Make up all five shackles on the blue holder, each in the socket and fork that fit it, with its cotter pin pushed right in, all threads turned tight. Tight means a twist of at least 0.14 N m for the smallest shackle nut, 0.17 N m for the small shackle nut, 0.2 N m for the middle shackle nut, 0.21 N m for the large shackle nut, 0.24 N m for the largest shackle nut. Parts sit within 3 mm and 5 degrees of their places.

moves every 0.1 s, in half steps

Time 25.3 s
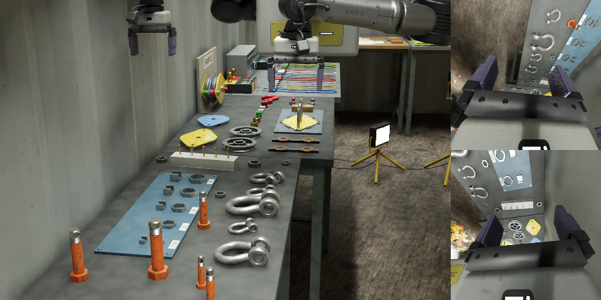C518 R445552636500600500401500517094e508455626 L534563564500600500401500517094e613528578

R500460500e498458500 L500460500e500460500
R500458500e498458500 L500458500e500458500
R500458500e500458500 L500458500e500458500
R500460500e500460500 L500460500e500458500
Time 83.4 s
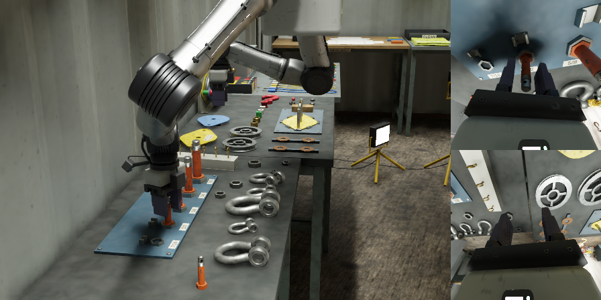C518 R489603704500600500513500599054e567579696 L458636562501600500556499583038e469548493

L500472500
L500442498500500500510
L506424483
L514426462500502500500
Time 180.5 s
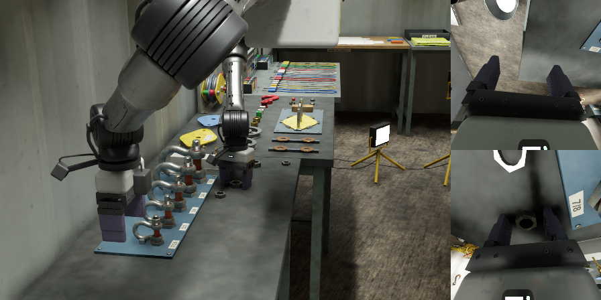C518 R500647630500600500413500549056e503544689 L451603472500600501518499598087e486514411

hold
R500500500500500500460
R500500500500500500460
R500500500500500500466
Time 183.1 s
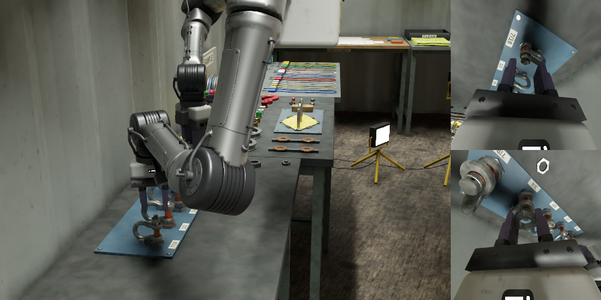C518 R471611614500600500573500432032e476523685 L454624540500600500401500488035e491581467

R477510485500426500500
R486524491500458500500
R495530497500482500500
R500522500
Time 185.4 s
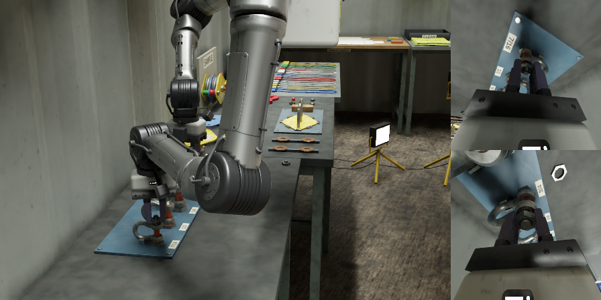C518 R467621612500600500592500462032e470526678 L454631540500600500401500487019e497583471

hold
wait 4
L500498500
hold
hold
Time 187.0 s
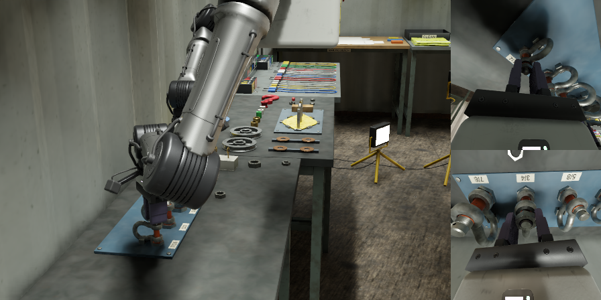C518 R468621612500600500498500400032e485539683 L455631540500600500453500588018e476573462

R500504500500622500500 L498498502500618500500
R498504500500622500500 L498498502500620500500e440464496
R500504500500622500500 L500498500500620500500
R498504500500620500500 L500498500500620500500
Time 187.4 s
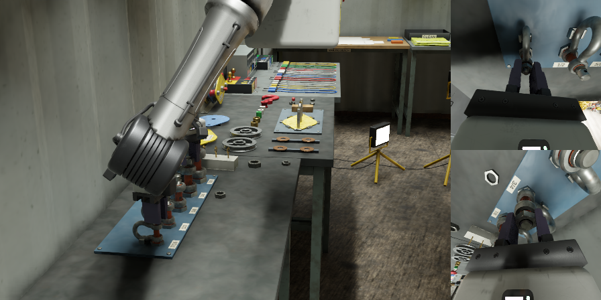C518 R467621612500600500416500446032e494547683 L455631540500600500547500588018e464566461

R500504500500622500500 L500498502500620500500e448462506
R498504502500622500500 L500498502500620500500
R500504502500622500500 L500498502500618500500
R500504502500622500500e537530491 L500498502500618500500e450462514
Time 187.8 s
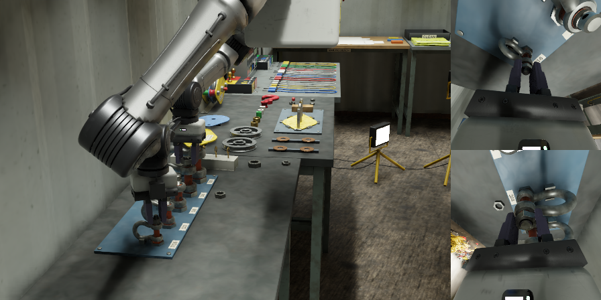C518 R467621612500600500405500530032e503553682 L455631540500600500598500521018e453558463

R500504500500622500500 L500498500500620500500
R500504502500620500500 L500498500500620500500
R500504502500620500500 L500498500500620498500
R500504502500622500500 L500498500500620498500e454456527
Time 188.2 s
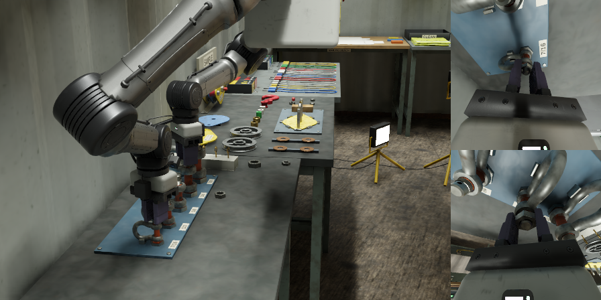C518 R467622612500600500462500592032e511560679 L454631540500600500578500438018e443550467

R500504502500622500500 L500498500500618500500
R500504500500622500500 L500498500500618500500
R502504500500622500500e542534474 L500500502500620500500
R502504500500622500500 L500498502500620500500e456452546
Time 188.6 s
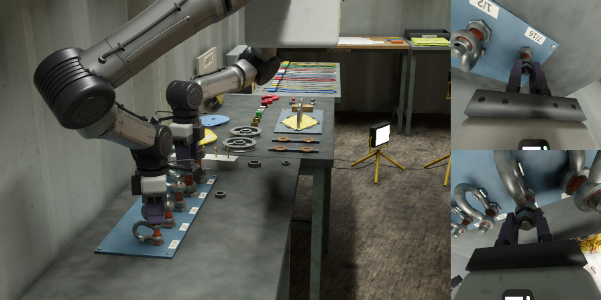C518 R467622612500600500547500588032e520567674 L454631540500600499503499400018e434541474

R500504500500620500500 L500498500500618500500
R500504500500620500500 L500498500500618500500
R502504500500620500500 L500498500500618500500e482474527
R502504500500616500500 L500498500500614500500e494490509
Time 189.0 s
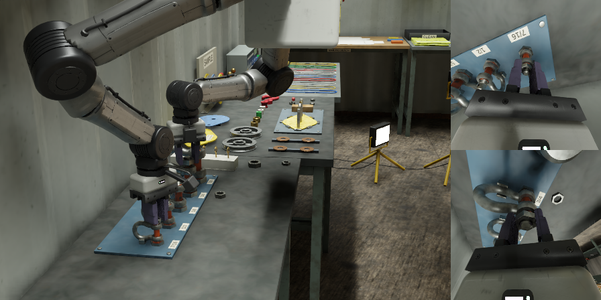C518 R467622612500600500598500522032e529574665 L454631540500600499426499433018e427533484

R502504500500602500500 L500500498500600500500e504504493
R500504500500584500500 L500500500500582500500e506508489
R500504500500552500500 L500500500500550500500
hold
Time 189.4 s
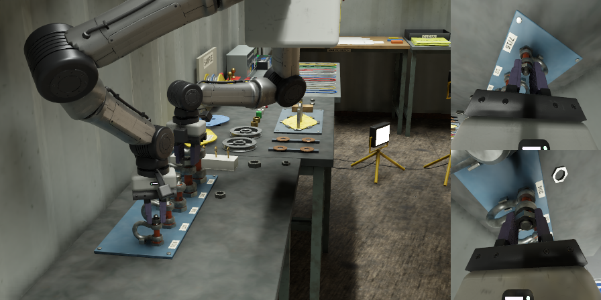C518 R467622612500600500593500464032e536579656 L455631540500600500401500486018e428533483

hold
hold
R500504500500502500513 L500498500500500500511
hold
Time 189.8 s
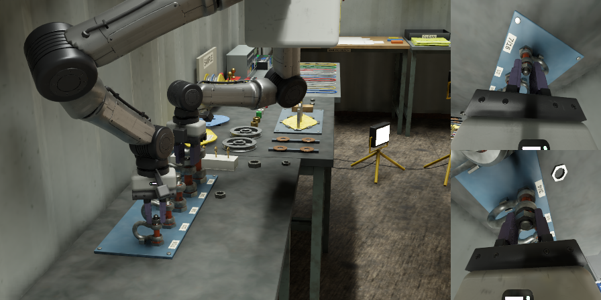C518 R467622612500600500592500462032e536579656 L455631540500600500401500487018e428533483

R500504500500500500500
hold
hold
hold
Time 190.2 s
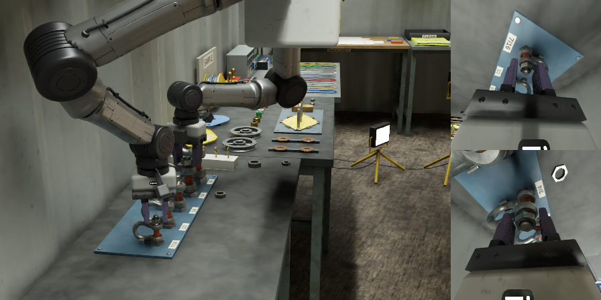C518 R468622612500600500593500462045e536579656 L455631540500600500401500487029e428533483

R500498500500484500500 L500500500500484500500e510514482
R500498500500450500500 L500498500500450500500e530540453
R500500500500416500500 L500498498500416500500
R500500500500396500500 L500500498500394500500
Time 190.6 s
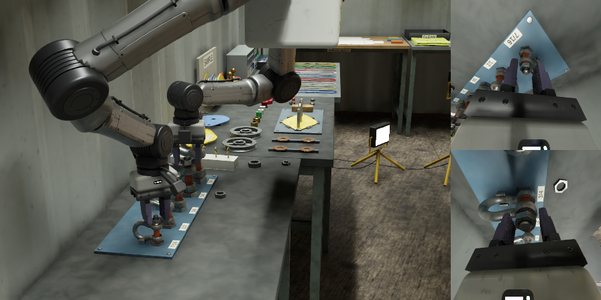C518 R468622612500600500600500504045e533577661 L454630540500600499416500446029e433539476

R500500500500386500500e451462557 L500500502500384500500
R500500502500382500500 L500500500500382500500
R500500502500380500500 L500500500500382500500
R500500500498380500500 L500500500500382500500
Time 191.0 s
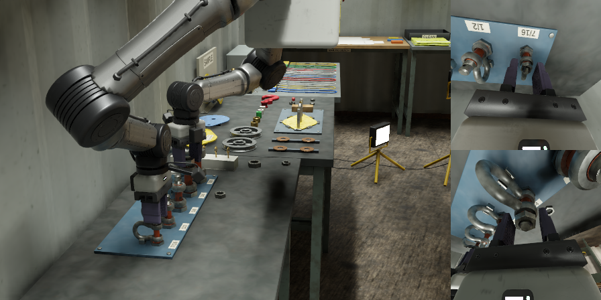C518 R468622612499600500561500579045e523569672 L454630540501600500486500401029e441548468

R500500500500382498500 L500502500500382500500
R500498500500382500500 L500500500500380502500
R500498498500380500500e454464527 L500500498500380502500
R500500500500380500500 L502500500500382500500
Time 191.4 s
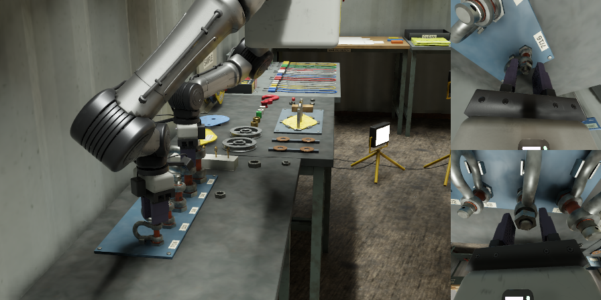C518 R468622612500600500479500598045e514562678 L455630540500600500567500426029e451557463

R498500502500382500500 L500500502500382500500
R500500500500382498500 L500502500500380500500
R502500500500380498500 L500502500500380500500
R500500500500380500500 L500500500500382500500
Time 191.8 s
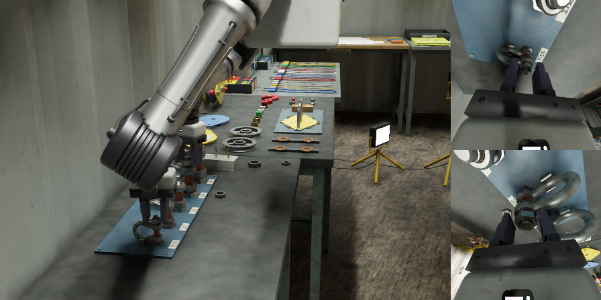C518 R468622612500600500411500547045e505556681 L454630540501600500600499504029e462565461

R500500500500380500500e459466510 L500500502500382500500
R500498500500382500500 L502500500500380500500
R498498500500382500500 L500500500500380502500
R500500500500382498500 L500500500500382502500
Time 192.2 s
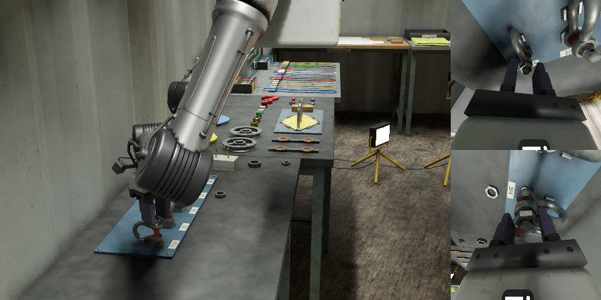C518 R468622612500600500407500463045e497549683 L454630540500600500562500579029e474572462

R500500500500380500500 L500500502500382500500e558532514
R500500500500380500500 L500500500500380500500
R500500500500380500500 L500500500500380500500
R500498500500380500500e454462495 L502502500500382500500
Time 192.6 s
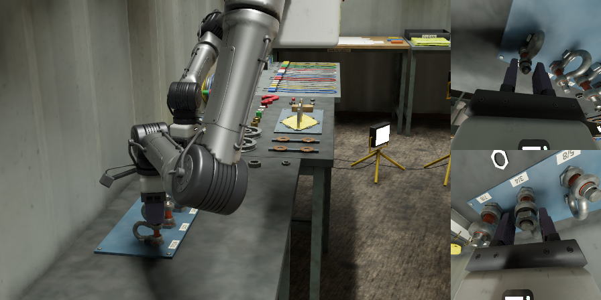C518 R468622612500600500470500405045e489542683 L454630540500600500479500598029e488579466

R500498500500382500500 L500500500500382500500
R500498500500382498500 L500500500500380500500e569528541
R500500500500382498500 L500500500500382500500
R498500500500380500500 L500500502498382502500
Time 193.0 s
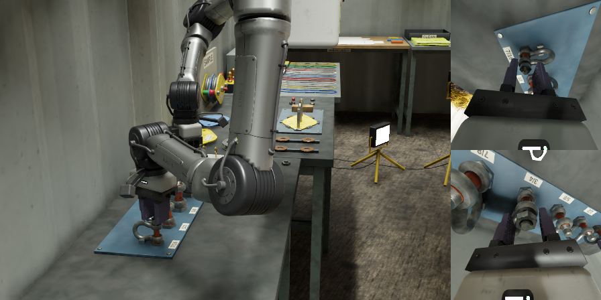C518 R467622612500600500553500415045e479534681 L454630540500600501412500547029e503585474

R500500500500388500500 L502502502498388500500e569516561
R502500500500404500500 L502504500500406500500
R500500500500432500460 L498502498500432502471
R500500500500466500460 L500502500500466502500
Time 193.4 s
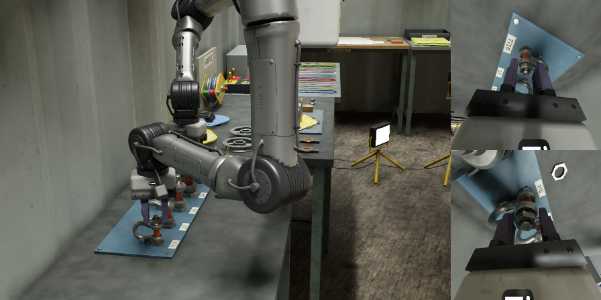C518 R468622612499600500592501461045e471527678 L455631540500600500401500487029e516588486

R500500500500492498460
hold
R498500500500500500460
R500500500
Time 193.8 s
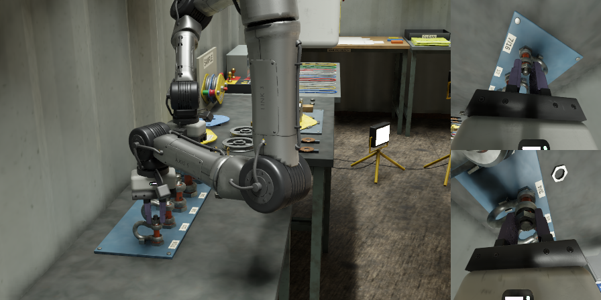C518 R467622612500600500593500462033e470527677 L454631540499600500401499486019e516588487

hold
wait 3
R500500500500538500500 L500500500500536500500
R500500500500576500500 L500500502500576500500e451494451
R500500500500602502500 L500500500500602500500
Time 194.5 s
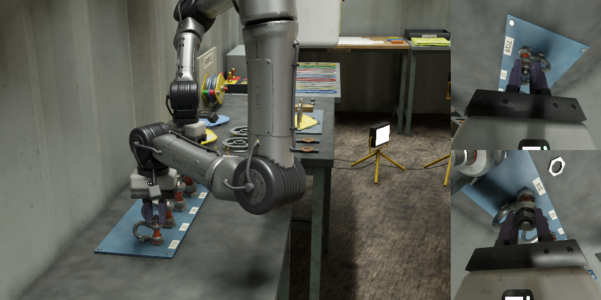C518 R468622612500600500580500439032e473530679 L454631540499600500401499513018e512587482

R500500500500612502500 L500500500500612500500
R500500500500618500500 L500500500500618500500e422476441
R500500500500618500500 L500500500500618500500
R500500500500618500500 L498500500500618498500
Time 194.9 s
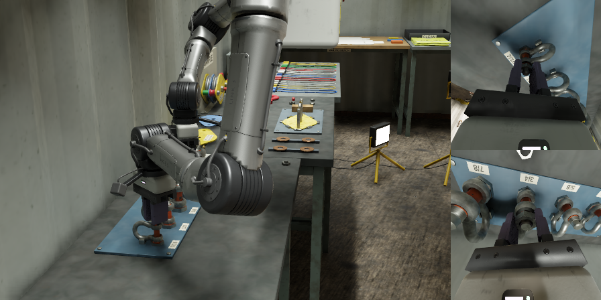C518 R468622612500600500508500400032e483538683 L455631540499600500444499583018e496583470

R500500500500620500500 L500500502500620500500
R500500500500620500500 L500500502500620500500
R500500502502620500500 L500500502500620500500e428464475
R500500502500620500500 L500500502500618500500
